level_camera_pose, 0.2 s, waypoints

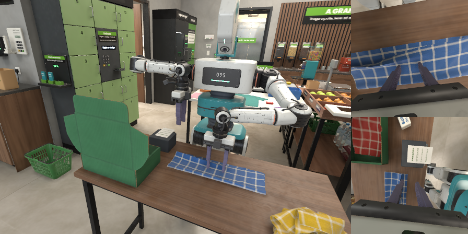R 36 375 905, 0 100 0, 46 0 89, 40. L 200 536 738, 0 100 0, 92 0 -40, 60. Base. Camera 558, 1 36 93, 100 -2 0
R509594476500600500546500589040 L550634434500600500592500460060 B500500500

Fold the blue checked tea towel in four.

hold
